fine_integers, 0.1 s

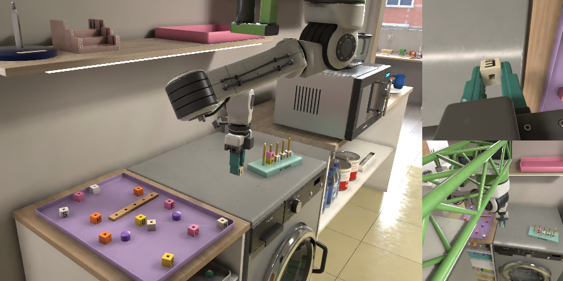R 568 25 121, 0 0 -100, -21 98 0, 23. Base. Camera -88 896 624, 62 -70 -35, -74 -67 3
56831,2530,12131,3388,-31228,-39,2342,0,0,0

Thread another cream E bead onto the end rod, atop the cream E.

57503,-2837,12900,2705,-31293,-38,1441,4,-3,0
